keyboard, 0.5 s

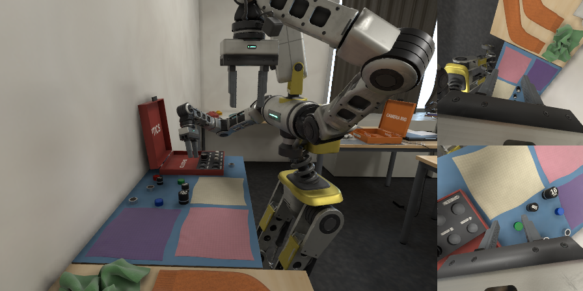R -114 343 1019, 19 90 -39, -34 -31 -89, 47. L 61 54 522, 0 100 0, -99 0 -14, 50. Base. Camera 466, 0 28 96, 100 0 0

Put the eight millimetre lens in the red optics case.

R> a11 r2 s70 i10 q9 j6
